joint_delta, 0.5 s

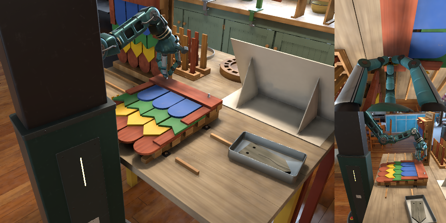R joints 83 28 82 -19 -74 -151, 110 -510 110, 0 0 -100, 38 93 0, 11, tips 0 -13 152, 11 6 153, -14 8 153. Torso joints 758. Base. Camera -787 204 633, 66 -53 -53, -62 -79 1

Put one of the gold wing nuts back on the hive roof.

R500496488498516506489t500507496i484494492m515494493 B500500500
